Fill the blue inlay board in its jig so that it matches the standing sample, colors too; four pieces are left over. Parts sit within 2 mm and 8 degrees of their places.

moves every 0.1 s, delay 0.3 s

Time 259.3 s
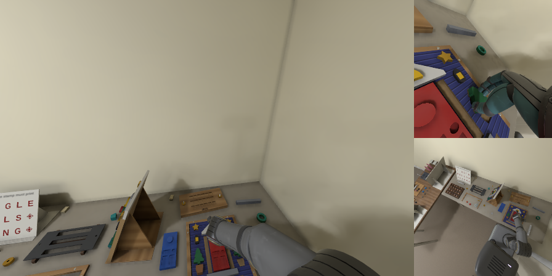C523 R531650334497600502593502536021t513523604i520556605m505558605e535553268

hold
hold
Rt500508498i500496499m500495498
Rt500499500i500499500m500499500
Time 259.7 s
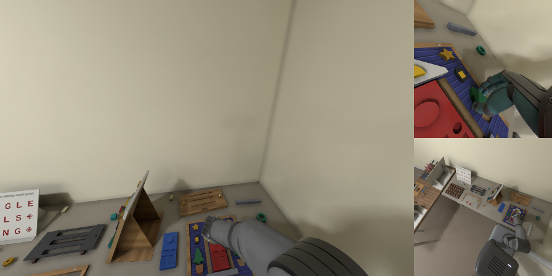C523 R530651335502600500593498536021t513523604i520556605m505558605e533553270

Ri500501500m500501500
Rt500499500i500502500m500502500
R500500500t500499500i500503500m500503500
Rt500498500i500503500m500503500
Rt500494500i500505500m500505500
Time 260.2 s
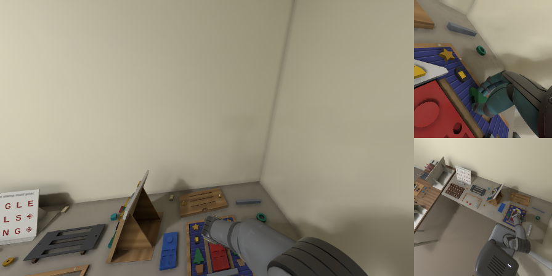C523 R530651335502600500593498536024t513521604i520557605m505559606e533553270

Rm500503500
hold
hold
hold
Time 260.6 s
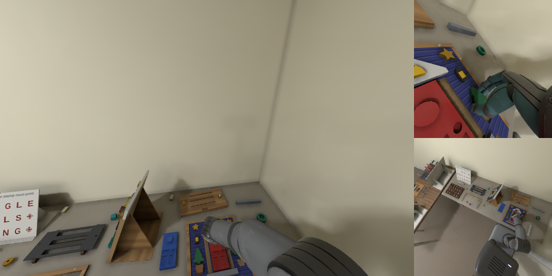C523 R530651334502600500593498536032t512518604i520562605m505563606e533553270

hold
R500492501
R500480501
R502468504500498500500t500506500i500495500m500494500
R506463510500494500500
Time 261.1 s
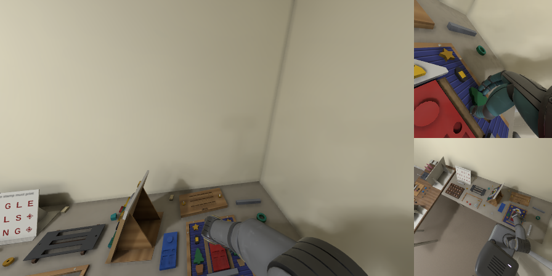C523 R530651334502600500593498536036t512515604i520563605m505564606e533553270

R512469522500486500500i500495500
R519481536500478500500t500504499i500498500m500498499
R525493549500471500500t500501500i500499500m500499500
R530499559500464501500t501504499i500498499m500497499
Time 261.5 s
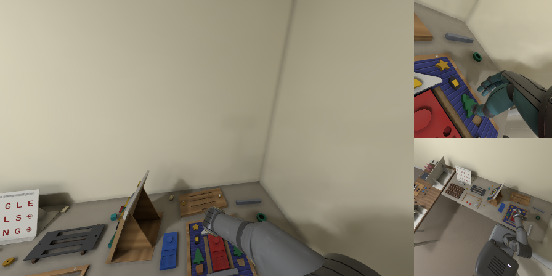C523 R532639338502600500591498542026t513520604i520559605m505559606e538553264

R531501561500462501500t501509498i500495499m500495499
R530500558500464501500t500499500i500500501m501500500
R527500553501467500500i500502501
R525499547501471500500m500503501
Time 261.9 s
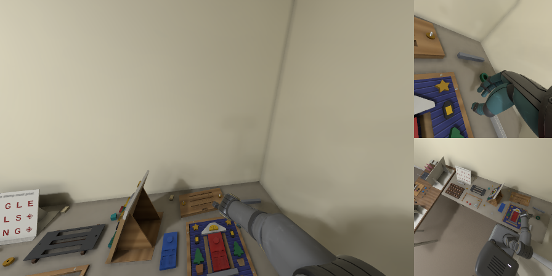C523 R540638356501600499568500573019t513525603i520556605m505556605e537553268

R523499542502475500500t500497501i500501500
R521499538502478500500
R519500537502479500500
R520501539501476501500
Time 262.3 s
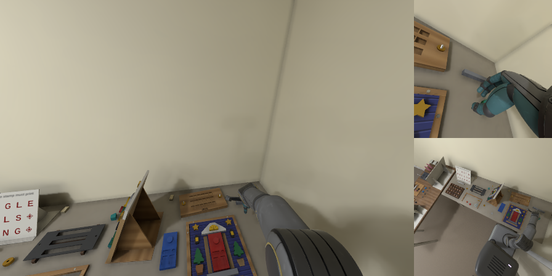C523 R549638372501600499538501593023t513522604i520558606m505557605e532554279

R523501544500473501500
R521507542501474501500
R517514534501479501500e522521536
R510516521501487501500
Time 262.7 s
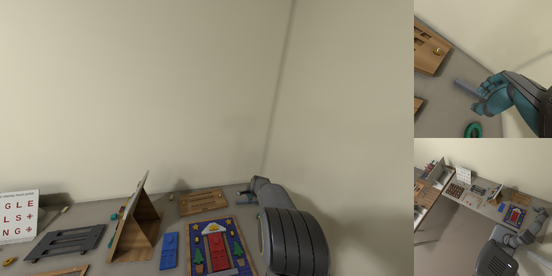C523 R556637386501600499511501599024t513521605i520558606m505557605e536558291

hold
R501504503501498501500
hold
hold
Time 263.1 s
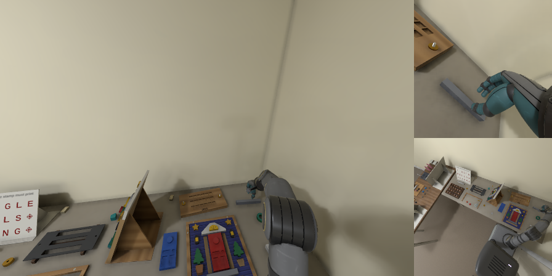C523 R560642395500600500491500600024t513521605i520558606m505557605e542564301

R495508500
R492515499
R492521499
R496521499
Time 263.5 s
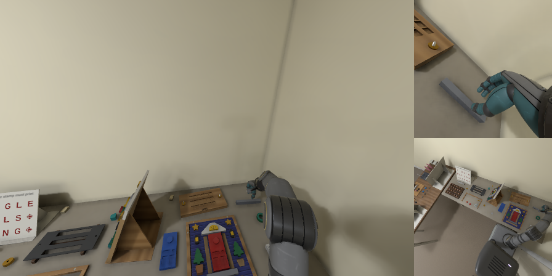C523 R560642395500600500491500600024t513521605i520558606m505557605e542565301

R499519500
R500514500t500503500i500496500m500497500
R501509500t500506500i500494500m500495500
Ri500494500m500495500
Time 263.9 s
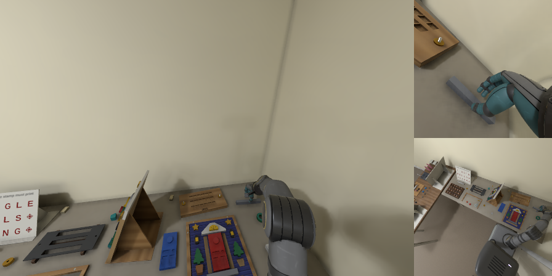C523 R558650394500600500491500600024t513521605i520558606m505557605e543566303

Rt500505500i500494500m500495500
R500500500t500501500i500498500m500499500
Rt500507498i499495498m500497498
Rt501514495i499493497m500494497
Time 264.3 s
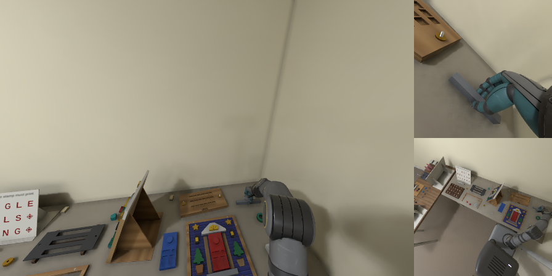C523 R558652394500600500491500600013t513526605i520552606m505552606e544567303

Rt502519493i498491496m500492496
hold
Ri498490497m499491497
R500498500
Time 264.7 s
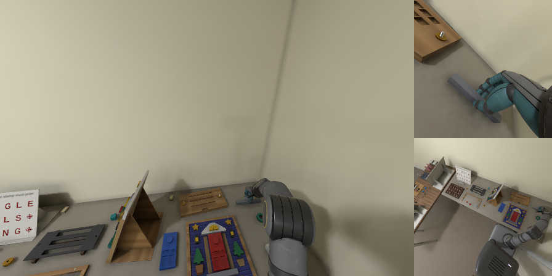C523 R558652394500600500491500600010t513528604i520551605m505551605e544567303

R500487500
R500475500
R500463500
R501460500
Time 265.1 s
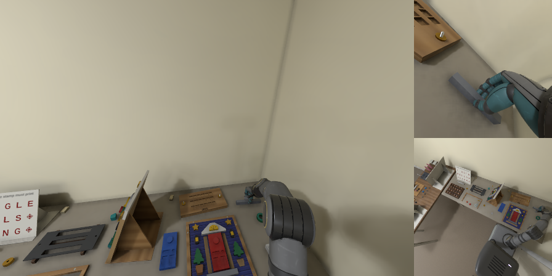C523 R558651394500600500491500600010t513528604i519550605m505551605e543566303

R500470500499500500500
Rt502516494i499491497m500493497
hold
hold
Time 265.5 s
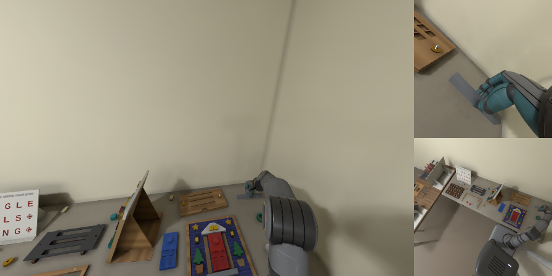C523 R558639394500600500491500600010t513528604i519550605m505550605e541563299

hold
Rt501515495i499492497 B497502500
B489508500
B478518500
Rm500494497 B467527500
